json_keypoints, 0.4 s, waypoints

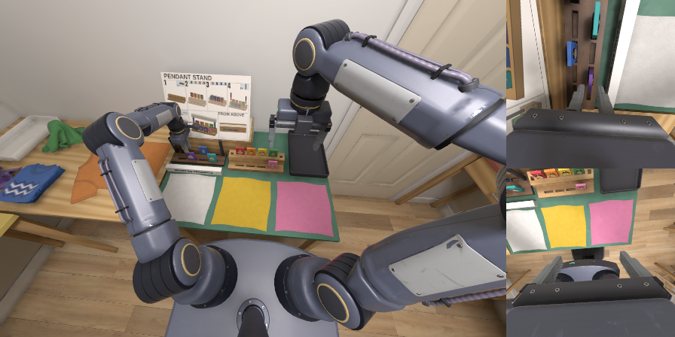R 370 -74 421, 0 0 -100, 0 -100 0, 110. L 592 393 111, 0 0 -100, -100 0 0, 24. Base. Head 5 55. Camera 45 8 759, 57 5 -82, 9 -100 0
{"right": {"points": [370.3, -73.7, 541.3, 370.2, -8.8, 421.2, 370.2, -138.8, 421.3]}, "left": {"points": [591.3, 393.9, 230.9, 569.8, 393.3, 110.8, 613.7, 393.3, 111.0]}, "base": [0.0, 0.0, 0.000], "head": [0.089, 0.959]}

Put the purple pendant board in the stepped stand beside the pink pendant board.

{"right": {"points": [370.4, -73.8, 541.3, 370.2, -8.9, 421.2, 370.2, -138.9, 421.3]}, "left": {"points": [590.9, 393.5, 196.2, 569.5, 393.3, 76.1, 613.4, 393.3, 76.2]}, "base": [-0.1, 0.0, 0.000], "head": [0.089, 0.958]}
